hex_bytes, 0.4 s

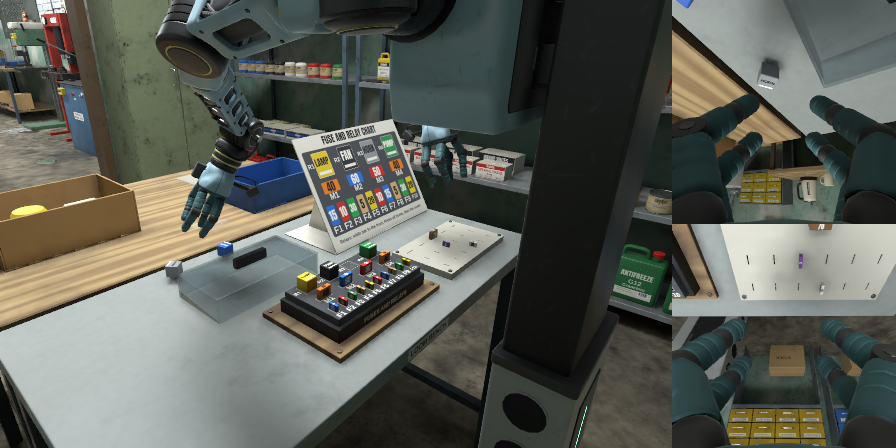R 257 289 978, 25 94 -24, 67 1 74, 59, tips 19 -37 131, 19 38 131, -19 38 131, -19 -38 131. L -295 355 856, -48 86 -17, 33 0 -94, 40, tips 18 28 131, 19 -28 131, -19 -27 131, -19 28 131. Base. Camera 491, 0 38 92, 100 0 0

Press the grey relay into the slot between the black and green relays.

8008008008008008007888008008008008008008008008008008008006967589349DE7D3B19A50800800800800800800800800800800800800800800800
